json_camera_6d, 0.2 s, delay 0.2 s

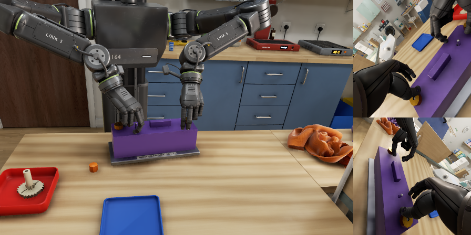R -131 26 738, -8 88 47, 87 29 -40, 34, tips 20 16 105, 20 62 106, 5 62 105, -8 34 56, -18 33 50. L 25 15 780, -7 88 47, -3 -47 88, 23, tips 16 -26 103, 20 -62 105, 5 -61 105, -8 -33 56, -18 -32 50. Base. Camera 481, 7 -88 -47
{"right": {"position": [-0.131, 0.026, 0.738], "rotation": [0.492, -0.374, 0.786, 0.867, 0.291, -0.405], "gripper": 0.034, "thumb": [0.020, 0.016, 0.105], "index": [0.020, 0.062, 0.106], "middle": [0.005, 0.062, 0.105], "ring": [-0.008, 0.034, 0.056], "little": [-0.018, 0.033, 0.050]}, "left": {"position": [0.025, 0.015, 0.780], "rotation": [-0.997, -0.046, -0.062, -0.034, -0.469, 0.882], "gripper": 0.023, "thumb": [0.016, -0.026, 0.103], "index": [0.020, -0.062, 0.105], "middle": [0.005, -0.061, 0.105], "ring": [-0.008, -0.033, 0.056], "little": [-0.018, -0.032, 0.050]}, "base": [0.000, 0.000, 0.000]}

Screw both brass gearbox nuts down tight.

{"right": {"position": [-0.144, 0.032, 0.724], "rotation": [0.492, -0.373, 0.787, 0.867, 0.289, -0.406], "gripper": 0.029, "thumb": [0.012, 0.020, 0.104], "index": [0.020, 0.062, 0.106], "middle": [0.005, 0.062, 0.105], "ring": [-0.008, 0.034, 0.056], "little": [-0.017, 0.033, 0.050]}, "left": {"position": [0.036, 0.007, 0.799], "rotation": [-0.997, -0.045, -0.064, -0.035, -0.469, 0.882], "gripper": 0.038, "thumb": [0.014, -0.011, 0.105], "index": [0.020, -0.062, 0.105], "middle": [0.005, -0.061, 0.105], "ring": [-0.008, -0.033, 0.055], "little": [-0.018, -0.032, 0.050]}, "base": [0.000, 0.000, 0.000]}
